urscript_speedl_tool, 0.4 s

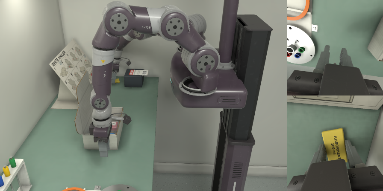R -216 783 1638, -20 98 -4, -19 0 98, 50. L -159 688 826, -2 100 -1, 7 1 100, 28. Base. Camera 1650, -1 48 88, 100 2 0

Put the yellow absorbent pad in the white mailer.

speedl(in_tool([0.002, -0.005, 0.000, 0.00, 0.00, 0.00]), a=5) # right
rq_move(128) # right
speedl(in_tool([0.000, 0.000, 0.000, 0.00, 0.00, 0.00]), a=5) # left
rq_move(179) # left
set_base([0.000, 0.000, 0.000])
